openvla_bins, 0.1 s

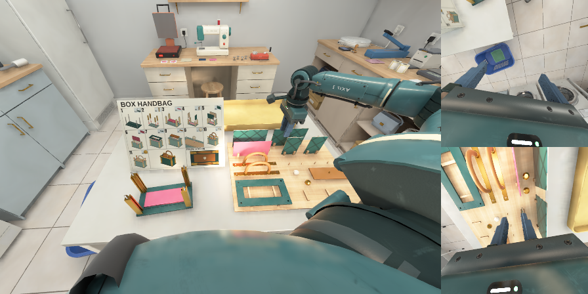R 257 -64 632, 0 70 71, -7 -71 70, 28. L -547 21 201, 0 69 72, -39 67 -64, 110. Base. Head -29 46. Camera 585, 0 -70 -72

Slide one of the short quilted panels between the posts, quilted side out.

143 124 133 128 128 128 64 128 128 128 128 128 128 255 128 128 128 128 128
